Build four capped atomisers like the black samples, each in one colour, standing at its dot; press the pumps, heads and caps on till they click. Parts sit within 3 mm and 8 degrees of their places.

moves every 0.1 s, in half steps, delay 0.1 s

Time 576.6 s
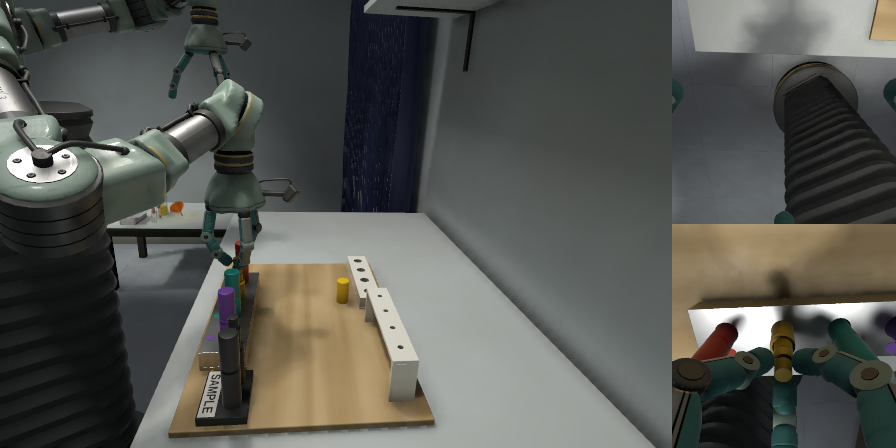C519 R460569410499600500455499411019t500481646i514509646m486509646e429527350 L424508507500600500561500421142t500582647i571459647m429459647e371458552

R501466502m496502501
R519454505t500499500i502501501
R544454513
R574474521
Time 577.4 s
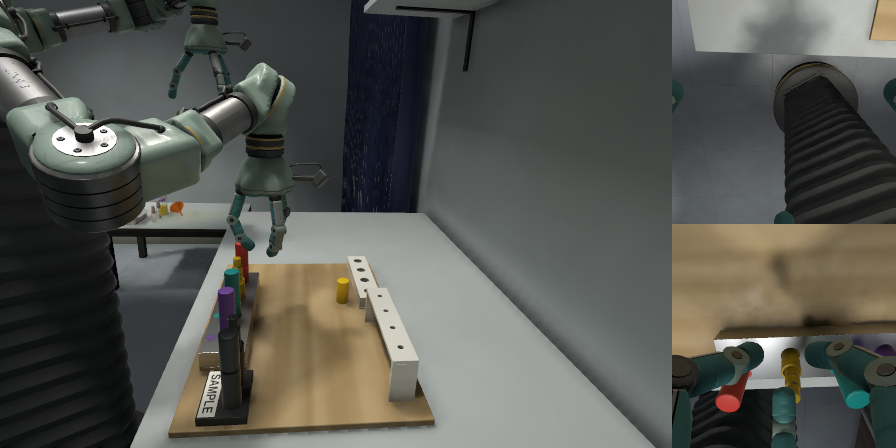C519 R474564414498600500455499411034t500475646i522513647m478513646e438523357 L424508507500600500561500421142t500582647i571459647m429459647e371458552

R618550534e533546614
R615550533
R608546531
R585538527
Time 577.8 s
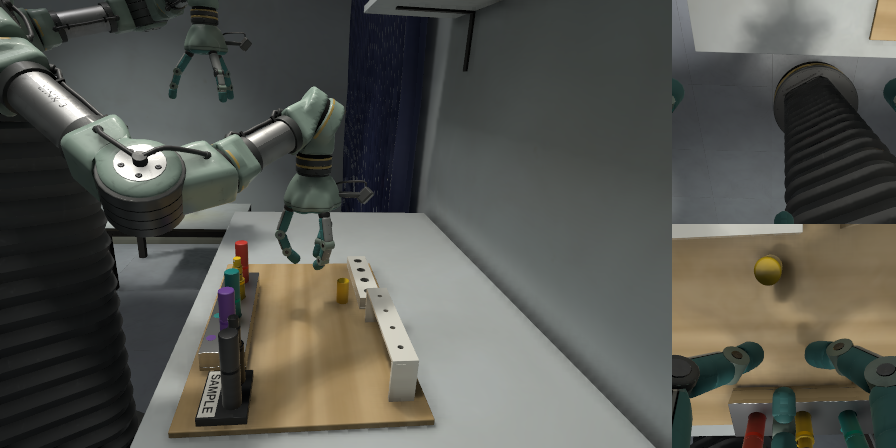C519 R493572419498600501455500411034t500475646i522513647m478513646e443530373 L424508507500600500561500421142t500582647i571459647m429459647e371458552

R561528520
R533516513
R515506505
hold
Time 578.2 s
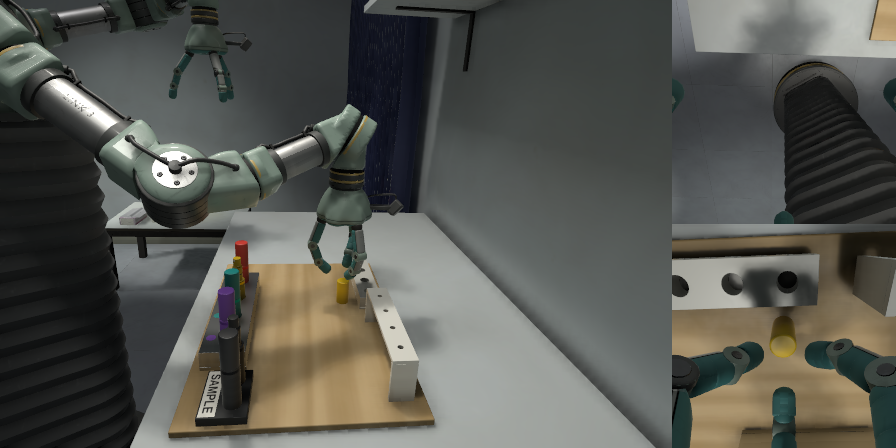C519 R505577422499600500455500411034t500475646i522513647m478513646e446532386 L424508507500600500561500421142t500582647i571459647m429459647e371458552

R497498499499500498500
hold
hold
R496502501
R496510501499500498500
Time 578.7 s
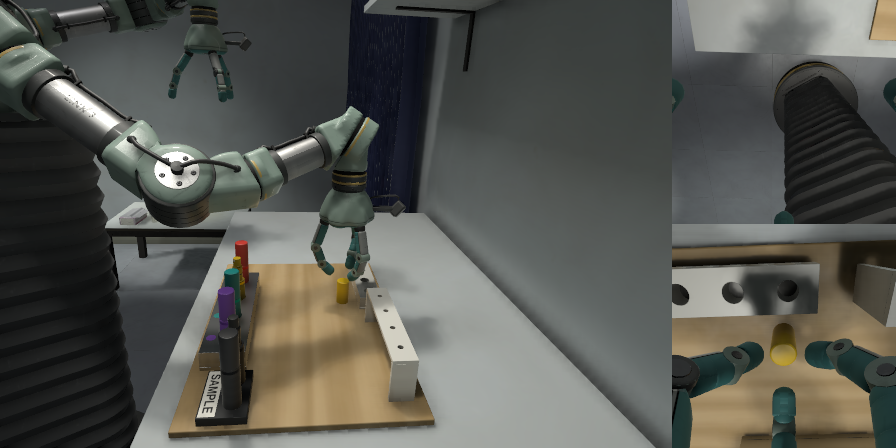C519 R506578422499600500455500410034t500475646i522513647m478513646e446533387 L424508507500600500561500421142t500582647i571459647m429459647e371458552

R496524501
R496534500
R496534500499500498500
R496528500
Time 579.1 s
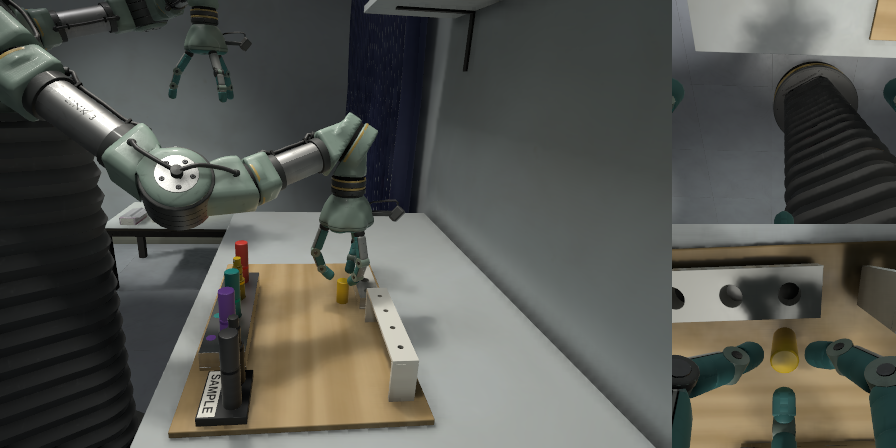C519 R506581422500600500455500410034t500475646i522513647m478513646e445534388 L424508507500600500561500421142t500582647i571459647m429459647e371458552

hold
hold
hold
hold
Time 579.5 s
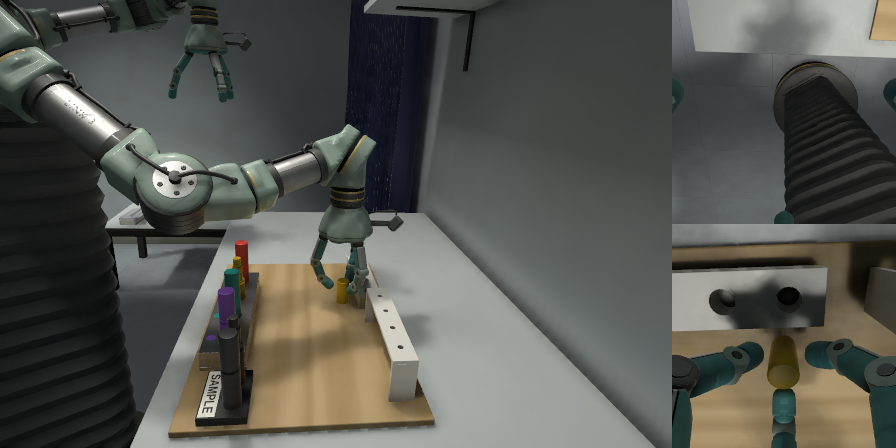C519 R506585422500600500456500410034t500475646i522513647m478513646e444536388 L424508507500600500561500421142t500582647i571459647m429459647e371458552

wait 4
R494494502
hold
hold
R496496500
hold
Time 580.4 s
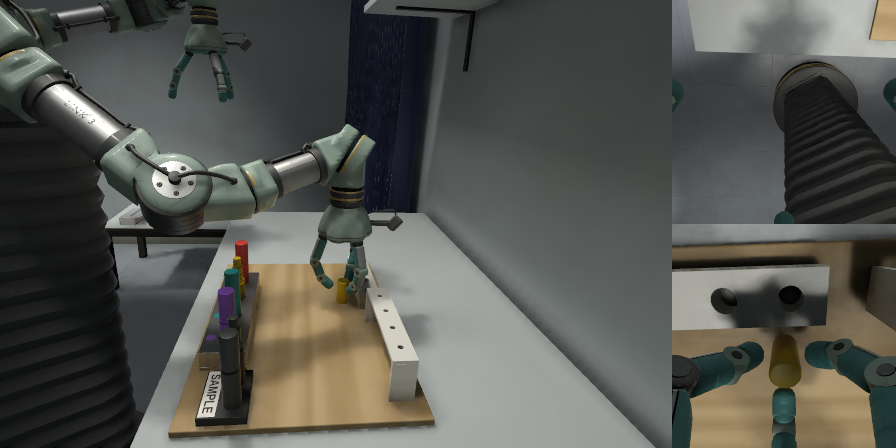C519 R506585423501600500456500410034t500475646i522513647m478513646e444536388 L424508507500600500561500421142t500582647i571459647m429459647e371458552

hold
Rt500505500i495497500m504498500
hold
Rt500505500i495497500m504498500
Rt500505500i495497500m504497500
Rt500505500i495497500m504497500
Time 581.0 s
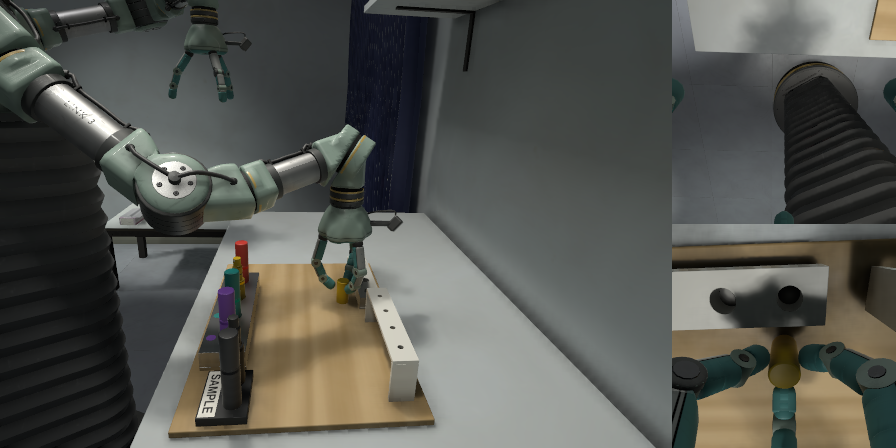C519 R506585422501600500456500410024t500480646i517510647m482511646e444536388 L424508507500600500561500421142t500582647i571459647m429459647e371458552

Rt500505500i495497500m504497500
Rt500499500i499499499m502499500
Rt500506497i491494495m508496496
Rt500512494i484490490m515492491
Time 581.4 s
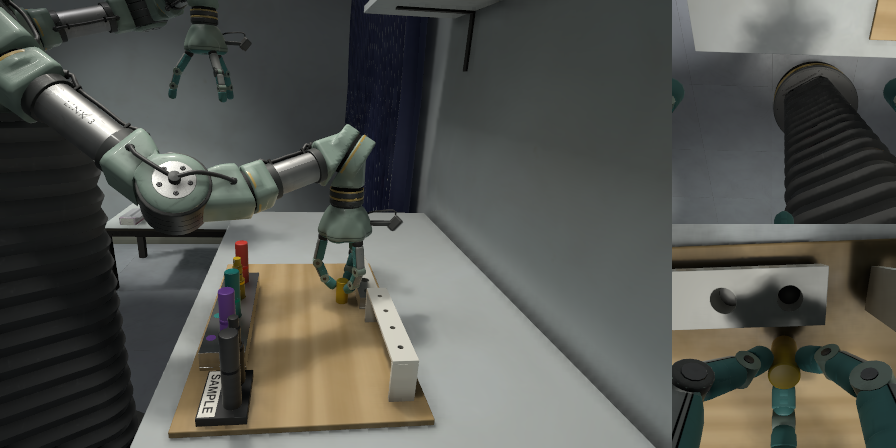C519 R506585423501600500456500410020t500482647i515509648m484509647e444536388 L424508507500600500561500421142t500582647i571459647m429459647e371458552

Rt500517491i479488486m520489487
R491488499t500514493i482490489m516491490
R481476496t500511495i486492492m512493493
R460456490
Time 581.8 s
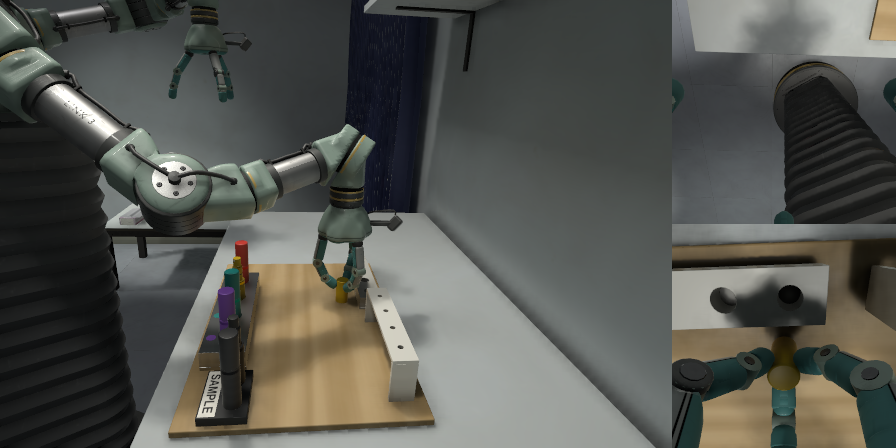C519 R506584423500600500456500410016t500484646i514508646m486508646e444536388 L424508507500600500561500421142t500582647i571459647m429459647e371458552

R428436480m513493493
R400420474
R378414467t500513494i484490491m515491492
R369412465t500514493i482489489m517490490e483434378
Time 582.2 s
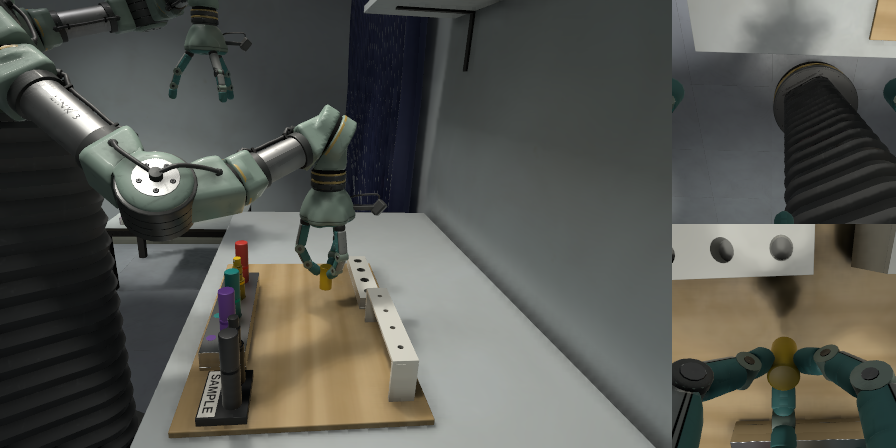C519 R496576420501600500455500410017t500484646i514508646m485508646e442534378 L424508507500600500561500421142t500582647i571459647m429459647e371458552

R362412465t500516492i481488488m519489489e484420384
R362414465e483412393
R362416465e482404402
R375432469e479414418
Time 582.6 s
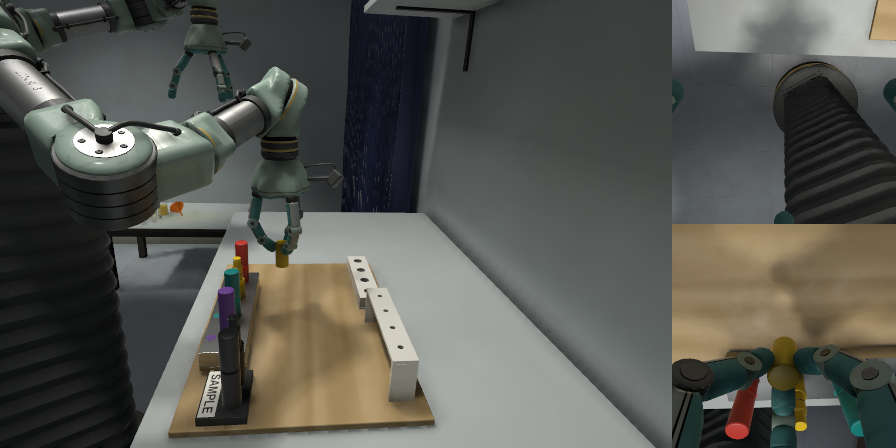C519 R476563415502600500456501410016t500484646i514508646m486508646e439523359 L424508507500600500561500421142t500582647i571459647m429459647e371458552

R398456473e480440441
R429478482e484464463
R460490490
Rt500511495i487491493m513493494
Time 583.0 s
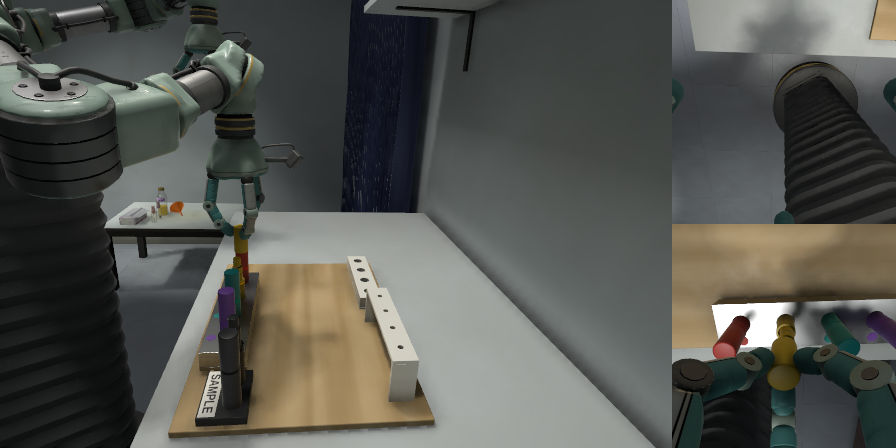C519 R461556411501600500456500410016t500484646i514508646m486508646e436512348 L424508507500600500561500421142t500582647i571459647m429459647e371458552

hold
Rm513493493
R496498500i486491492m513492493
hold
R496500500t500518491i478487486m520488487
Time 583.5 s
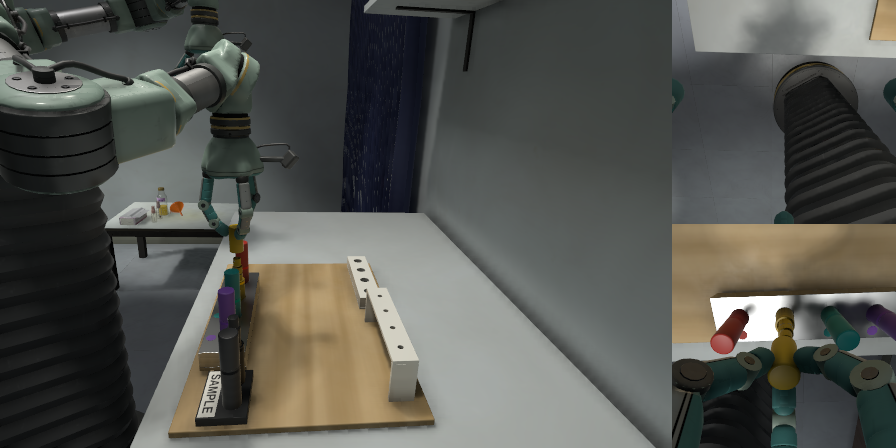C519 R460556411501600500455500410017t500484646i514508647m486508646e435510346 L424508507500600500561500421142t500582647i571459647m429459647e371458552

R495502498t500524485i470483477m528483478
R497506497t500525485i470482477m529483478
R497508497
R497510497
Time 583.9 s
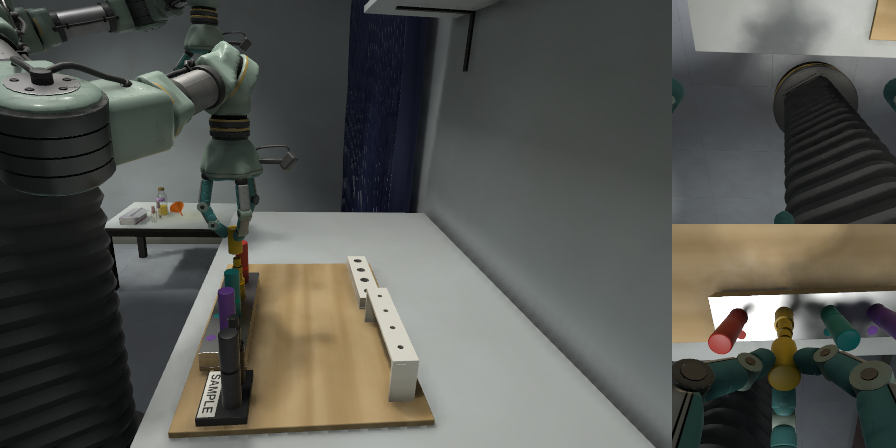C519 R460557410500600500456500410016t500485646i514508646m486508646e435511346 L424508507500600500561500421142t500582647i571459647m429459647e371458552

R496512500
R496512500
R496512500
R497512499
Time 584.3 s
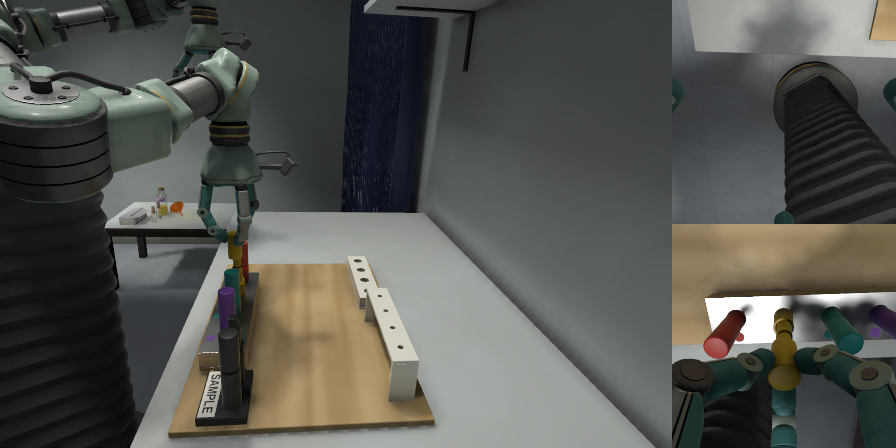C519 R460559410500600500456500410015t500485646i514508646m486508646e434512346 L424508507500600500561500421142t500582647i571459647m429459647e371458552

R497514499
R497514499
R496514501
R496512501
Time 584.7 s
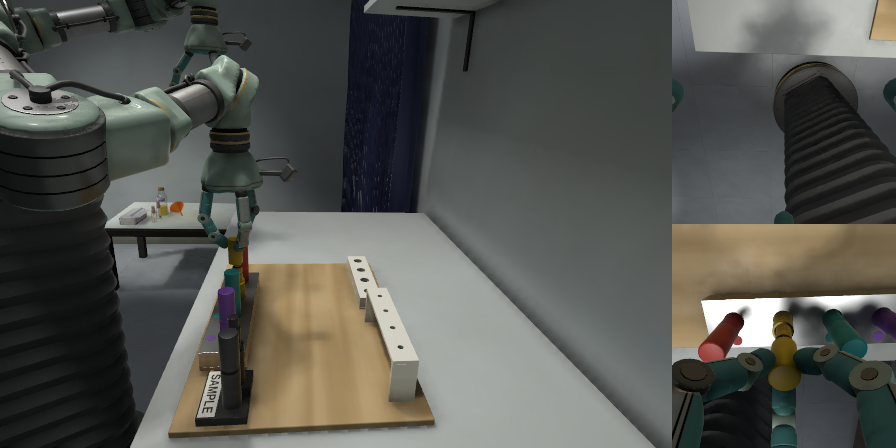C519 R460562410500600500456500410015t500485646i514508646m486508646e433514346 L424508507500600500561500421142t500582647i571459647m429459647e371458552

R496512501
R497512499
R497514499
R497516499t500527483i467480473m532481474
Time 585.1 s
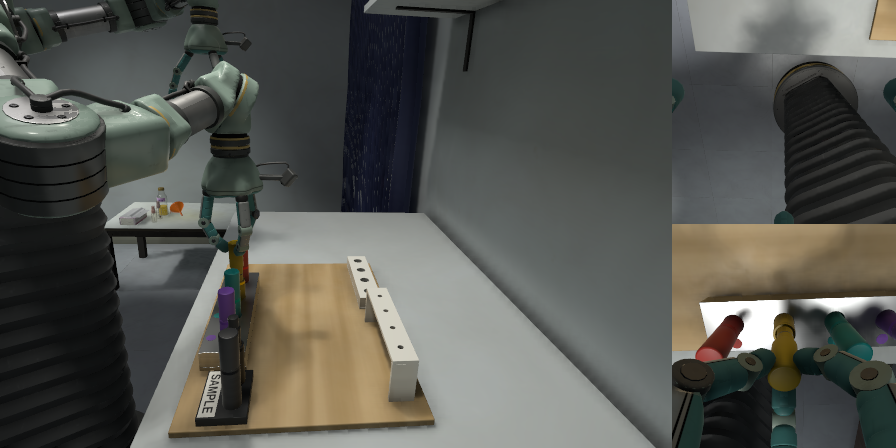C519 R460563410501600500456500410015t500485646i513508646m486508646e433516347 L424508507500600500561500421142t500582647i571459647m429459647e371458552

R496520500t500530480i464478468m535479469
R497524499t500532477i462477464m538478464
R497528499
R499520498t500530479i463478466m537479467
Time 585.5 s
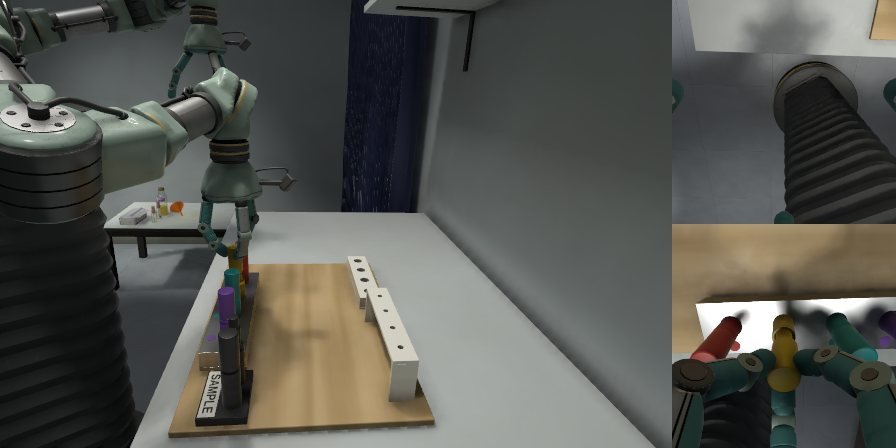C519 R460566410501600500456500410015t500485645i513508645m486508646e432518347 L424508507500600500561500421142t500582647i571459647m429459647e371458552

R496512500t500525485i469481475m531482476e494522507
R494510500t500523486i471482477m529484478
R494510500
R496512500
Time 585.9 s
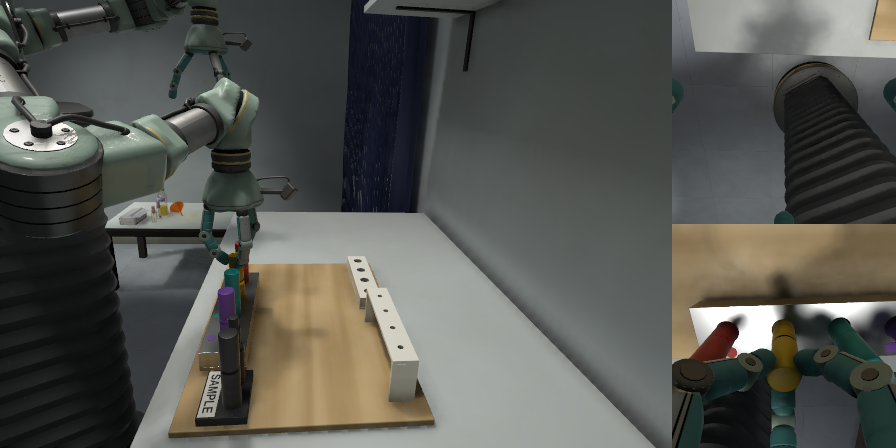C519 R460569410500600500456500410015t500485645i513509646m485508646e430521347 L424508507500600500561500421142t500582647i571459647m429459647e371458552

R497514499
R497518499t500526483i467480472m533482473
R497522499t500529481i464478468m536480469
R496524500t500532477i462477463m538478464
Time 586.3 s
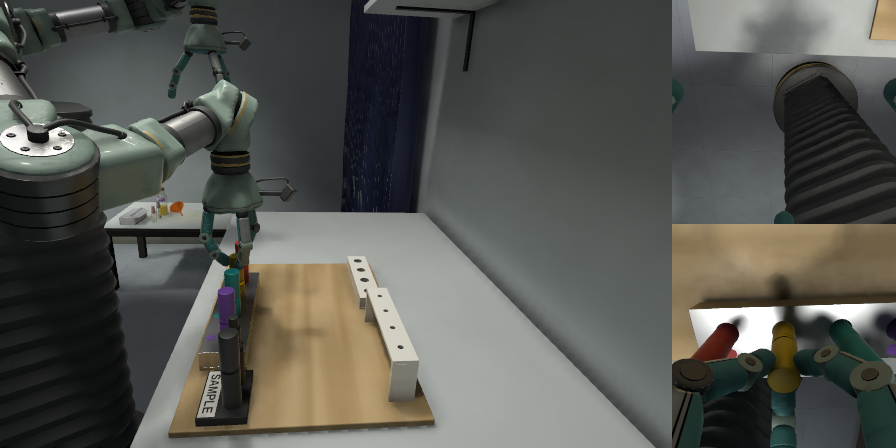C519 R460570410501600500456500410015t500485645i513509645m486508645e430522348 L424508507500600500561500421142t500582647i571459647m429459647e371458552

R496528500
R496528500
Rt500531478m538478465
R499498498500500500500
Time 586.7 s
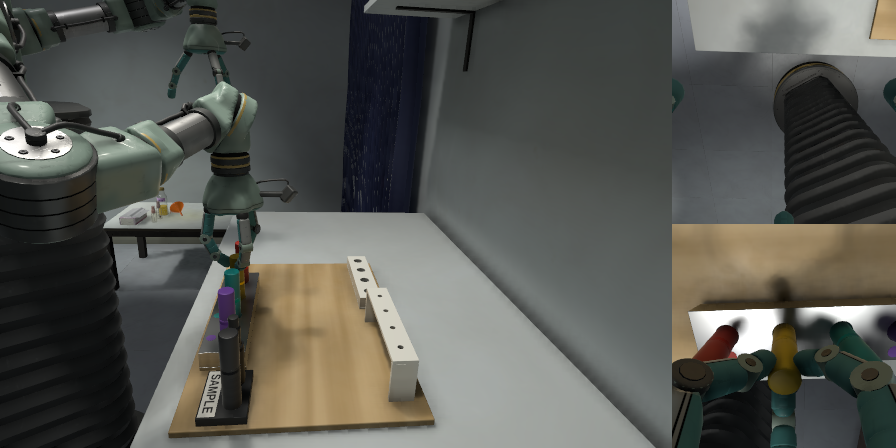C519 R460570410502600500455501410015t500485645i513509645m486508644e429523348 L424508507500600500561500421142t500582647i571459647m429459647e371458552

R496498500501500502500
hold
R496502500
hold
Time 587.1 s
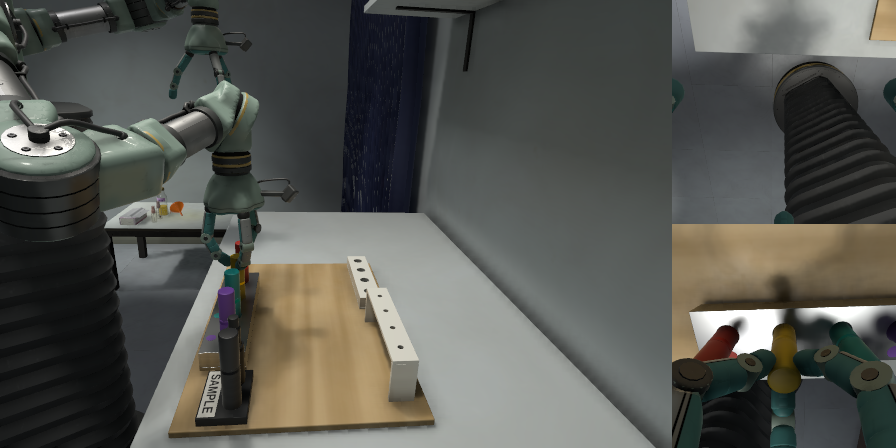C519 R460570410501600500455501410015t500485645i513509645m486507645e430522347 L425508507500600500561500421142t500582647i571459647m429459647e371458552

hold
hold
hold
R497498499
hold
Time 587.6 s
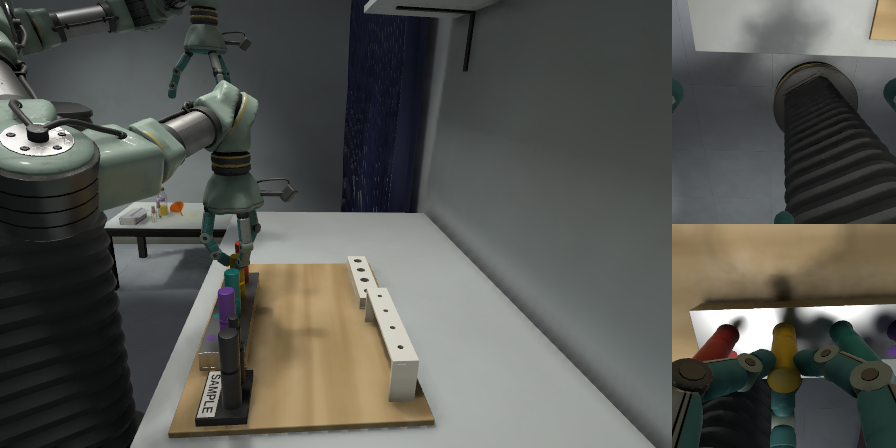C519 R460570410501600500455501410015t500485645i513509645m486507645e430522347 L424508507500600500561500421142t500582647i571459647m429459647e371458552

hold
hold
R496496500
hold
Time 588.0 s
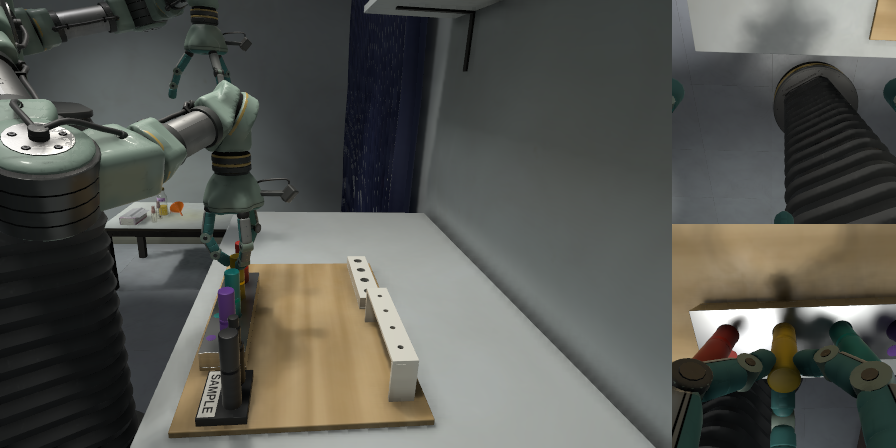C519 R460570410501600500455501410015t500485645i513509645m486507645e430522347 L424508507500600500561500421142t500582647i571459647m429459647e371458552

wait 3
R498498501t500517491i478486486m523488486
R496500500t500499500i499500500m501500500
R494502500t500499500i501501500m499500500
Rt500498500i502501500m498501500
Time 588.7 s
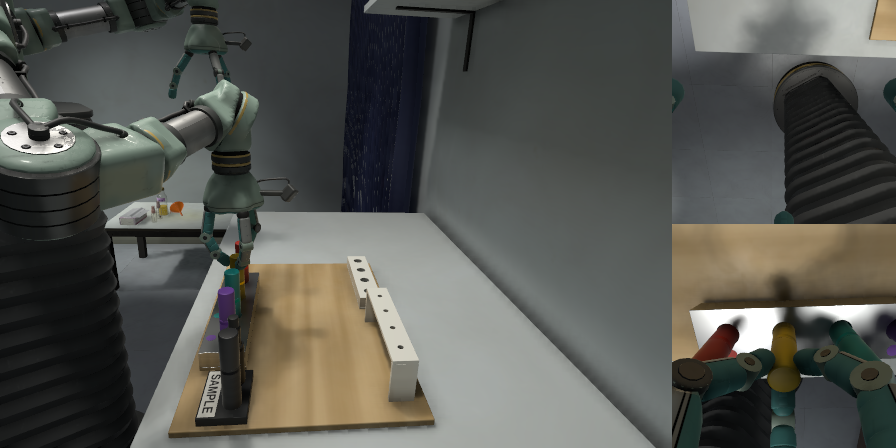C519 R460569410501600500455501410017t500484645i513509646m485508646e430522347 L424508507500600500561500421142t500582647i571459647m429459647e371458552

Rt500497499i502501499m498501499
Rt500492500i508504500m493504500
Rt500489501i511506500m491505501
Rt500492501i508504501m493505501
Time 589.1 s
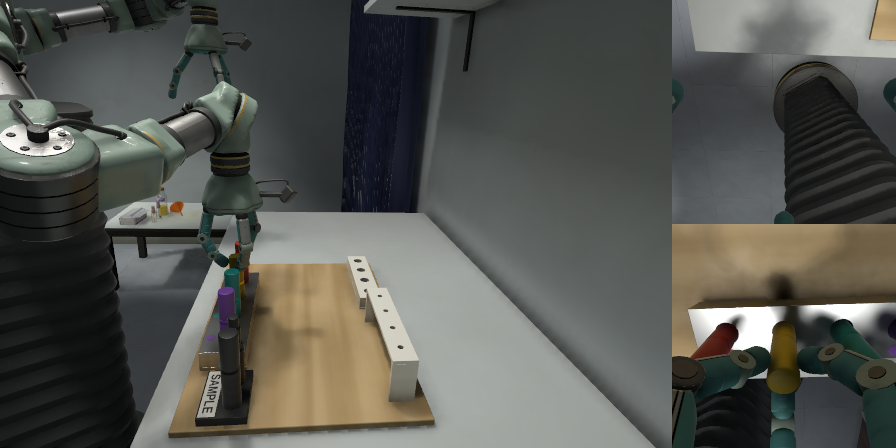C519 R460570410501600500455501410025t500479645i517511646m482510645e430522347 L424508507500600500561500421142t500582647i571459647m429459647e371458552

Rt500496501
hold
hold
hold
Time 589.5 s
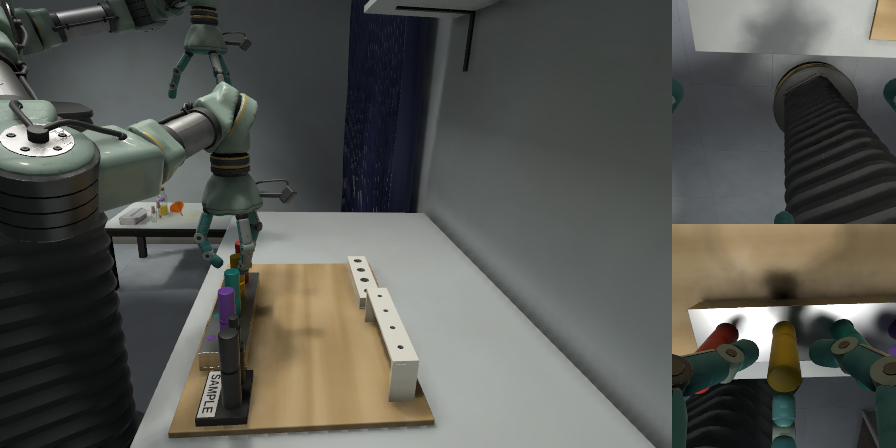C519 R460570410501600500455501410042t500471646i525515647m475514646e430522347 L424508507500600500561500421142t500582647i571459647m429459647e371458552

hold
hold
R497498499
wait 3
R498482501t500491500i508504500m492504500
R500462500498502501500t500483500i515508500m485509500
R506426500498504501500t500476500i521512500m479512500
R514398497498510501500t500474500i523513500m477514500
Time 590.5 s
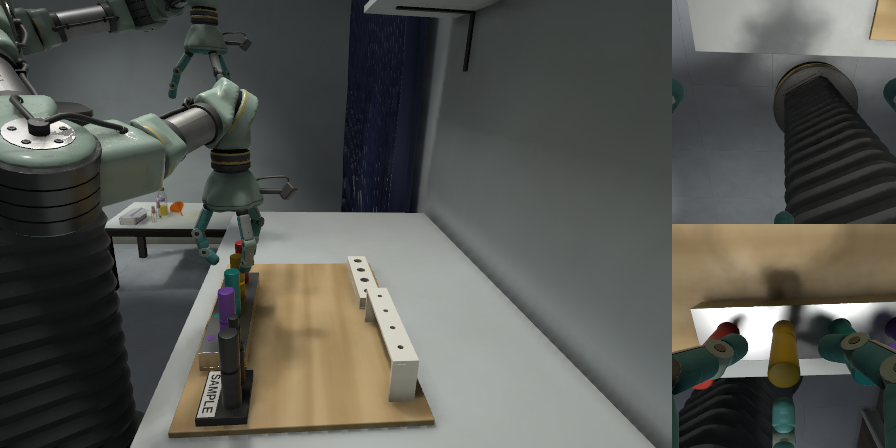C519 R460568410501600500455500411064t500459647i534520647m466520647e430521347 L424508507500600500561500421142t500582647i571459647m429459647e371458552

R536390495501522502500t500474500i524514500m476514500
R561398492501534502500t500473500i524514500m476514500
R578422492501544502500t500481500i519511499m481511499
R584442491501546502500
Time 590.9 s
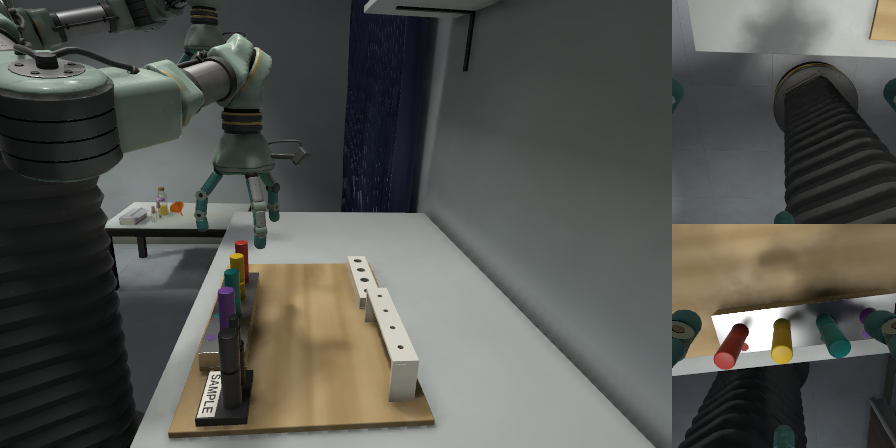C519 R466552410500600500445500416133t500425647i564537648m436537647e436508347 L424508507500600500561500421142t500582647i571459647m429459647e371458552

R573460494500540500500t500495499
R554472495500530500500t500499500
R531482497
hold
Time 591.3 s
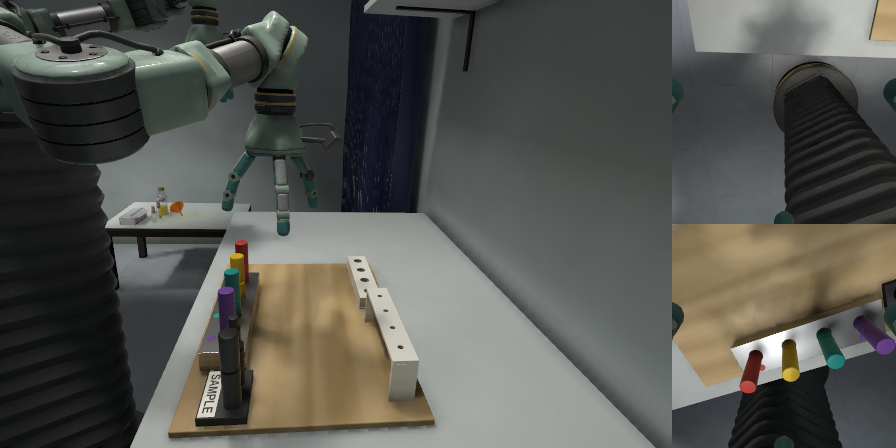C519 R477546408499600500429499429142t500418647i571541646m428541646e441504350 L424508507500600500561500421142t500582647i571459647m429459647e371458552

hold
hold
hold
hold
hold
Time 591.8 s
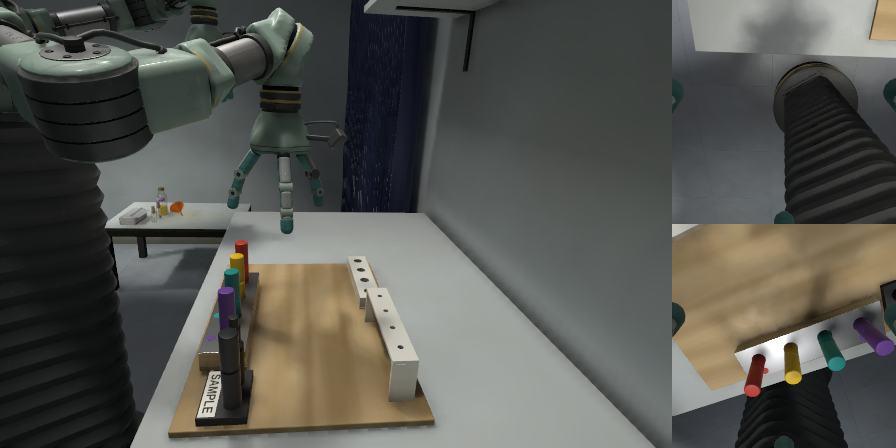C519 R479546408499600500428499431142t500418647i571541646m428542646e441504351 L424508507500600500561500421142t500582647i571459647m429459647e370458552

hold
R496498500500502500500
hold
hold
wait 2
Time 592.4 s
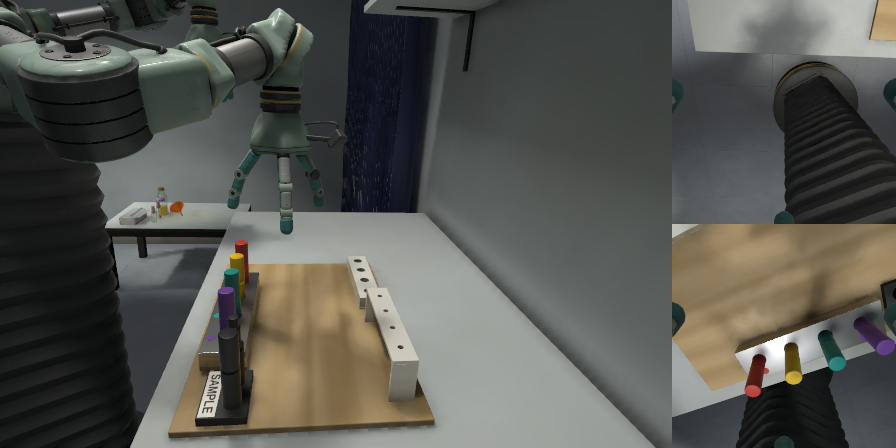C519 R479546408499600500427499431142t500418647i571541646m428542646e441504351 L424508507500600500561500421142t500582647i571459647m429459647e371458552

hold
hold
hold
hold
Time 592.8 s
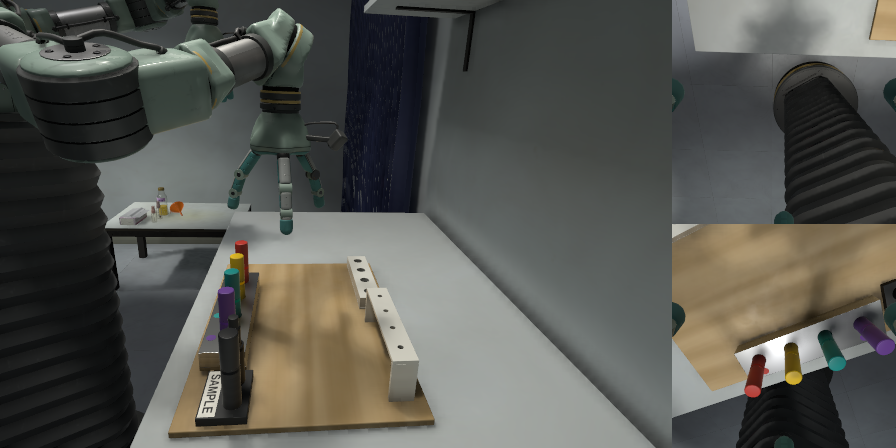C519 R479546408499600500427499432142t500418647i571541646m428542646e441504351 L424508507500600500561500421142t500582647i571459647m429459647e371458552

hold
hold
hold
hold
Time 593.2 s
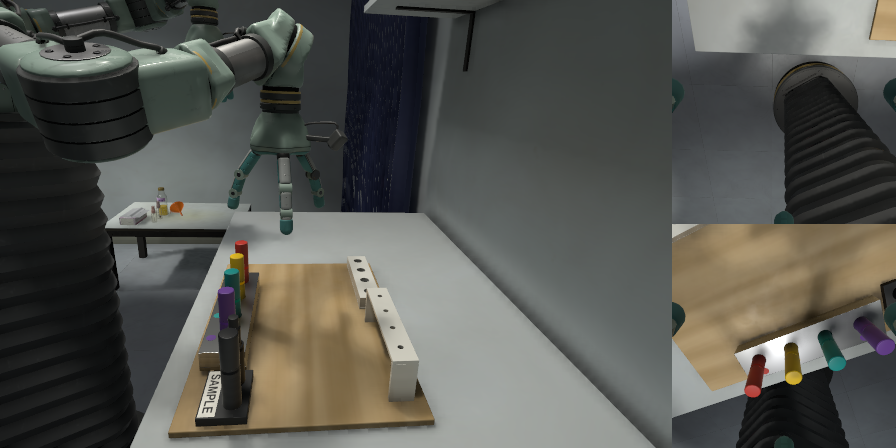C519 R479546408499600500427499432142t500418647i571541646m428542646e441504351 L424508507500600500561500421142t500582647i571459647m429459647e371458552

done
